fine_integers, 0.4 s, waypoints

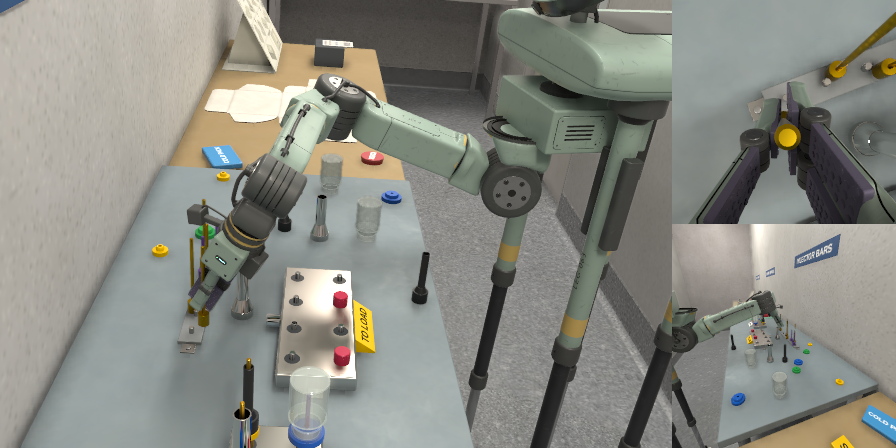R 814 177 83, 38 -27 -88, -57 -82 0, 4. Base. Camera 883 1099 715, -25 -85 -47, -97 24 7
81446,17695,8269,27831,-8738,6901,384,0,0,0

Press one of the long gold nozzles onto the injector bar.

72723,24520,9515,29301,-4773,7308,0,4,0,1
